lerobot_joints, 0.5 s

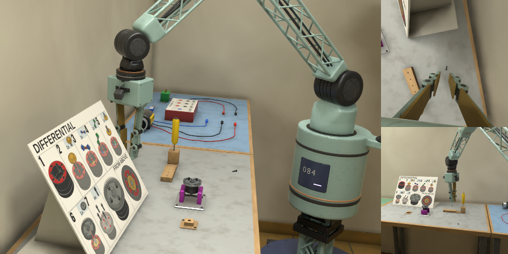R joints 21 45 86 -3 50 -31, 836 -320 71, -3 -3 -100, 21 -98 2, 30. Torso joints 50. Base. Camera 1839 758 584, -74 -61 -28, -65 76 7
{"j1.pos": 20.7, "j2.pos": 44.9, "j3.pos": 86.4, "j4.pos": -3.2, "j5.pos": 50.0, "j6.pos": -30.9, "grip.pos": 17, "t1.pos": 49.5, "forward.pos": 0.0, "left.pos": 0.0, "turn_left.pos": 0.0}

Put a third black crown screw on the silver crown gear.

{"j1.pos": 22.1, "j2.pos": 44.6, "j3.pos": 87.2, "j4.pos": -0.2, "j5.pos": 48.1, "j6.pos": -31.8, "grip.pos": 17, "t1.pos": 49.6, "forward.pos": 0.1, "left.pos": 0.0, "turn_left.pos": 0.0}
